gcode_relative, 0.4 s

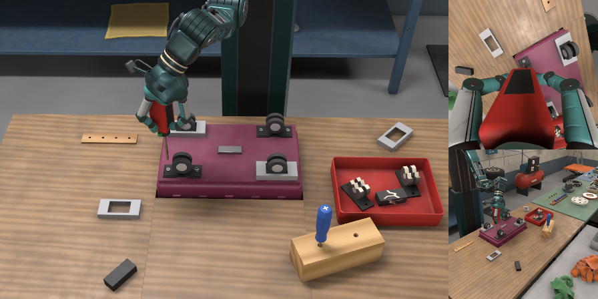R 595 -74 221, 0 -7 -100, -68 73 -5, 32, tips 0 -30 151, 25 14 150, -12 7 147. Base. Camera 1474 277 1096, -68 -17 -72, -23 97 -1

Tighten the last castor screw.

G91 G1 X-8.6 Y53.3 Z22.4 A-0.3 B-0.4 C-15.4 S32.4
